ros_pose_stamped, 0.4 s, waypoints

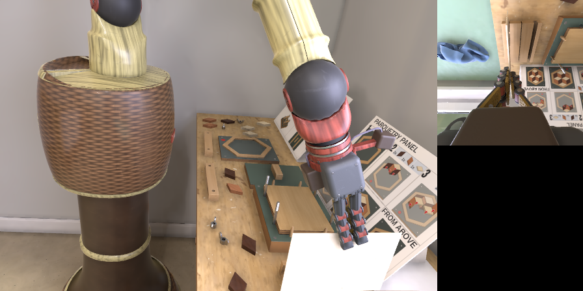R 584 -500 200, 44 2 -90, -11 99 -3, 1. Base. Camera 326 -933 556, 3 90 -43, 99 2 10
pose: {position: {x: 0.5842, y: -0.4999, z: 0.2002}, orientation: {x: -0.056, y: 0.972, z: -0.004, w: 0.228}}
gripper: {position: 0.0007}
base: {forward: 0.0000, left: 0.0000, turn_left: 0.000}

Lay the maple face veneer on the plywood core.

pose: {position: {x: 0.5596, y: -0.4251, z: 0.2188}, orientation: {x: -0.257, y: 0.906, z: -0.070, w: 0.330}}
gripper: {position: 0.0004}
base: {forward: 0.0000, left: 0.0001, turn_left: 0.000}
